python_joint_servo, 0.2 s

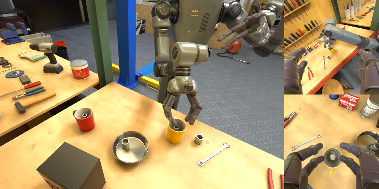R joints 17 -1 -4 112 -4 -100 97, 684 -284 144, 49 -5 -87, -10 -100 0, 49, tips 22 -34 175, 22 34 176, -22 34 176, -22 -33 176. L joints 30 50 -13 131 -91 70 -130, 485 12 397, 35 -79 -51, -91 -15 -39, 151, tips 22 88 176, 22 -88 176, -22 -88 176, -22 88 176. Torso joints 910. Camera 1063 -523 578, -78 15 -60, 16 99 4
right.servo_j([0.305, -0.013, -0.062, 1.957, -0.073, -1.749, 1.700])
right.gripper.move(0.049)
right.move_thumb(0.022, -0.034, 0.175)
right.move_index(0.022, 0.034, 0.176)
right.move_middle(-0.022, 0.034, 0.176)
right.move_ring(-0.022, -0.033, 0.176)
left.servo_j([0.518, 0.864, -0.230, 2.282, -1.595, 1.227, -2.261])
left.gripper.move(0.151)
left.move_thumb(0.022, 0.088, 0.176)
left.move_index(0.022, -0.088, 0.176)
left.move_middle(-0.022, -0.088, 0.176)
left.move_ring(-0.022, 0.088, 0.176)
torso.move(0.910)

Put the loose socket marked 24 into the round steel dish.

right.servo_j([0.332, -0.063, -0.146, 1.917, -0.178, -1.725, 1.808])
right.gripper.move(0.050)
right.move_thumb(0.022, -0.035, 0.175)
right.move_index(0.022, 0.035, 0.176)
right.move_middle(-0.022, 0.035, 0.176)
right.move_ring(-0.022, -0.034, 0.176)
left.servo_j([0.514, 0.866, -0.225, 2.281, -1.591, 1.226, -2.265])
